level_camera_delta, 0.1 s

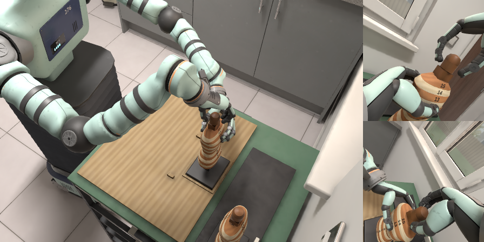R 83 682 486, 0 100 0, 100 0 3, 34, tips 13 16 104, 20 63 105, 6 62 105. L 86 760 490, -48 21 -85, -87 0 49, 47, tips 13 -9 104, 21 -68 105, 6 -70 105. Base. Camera 983, 0 82 57, 100 1 0

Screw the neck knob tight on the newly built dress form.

R500500500500496500500t500500500i500500500 L500502500500500500485t497482497i499509499m499511498 B500500500
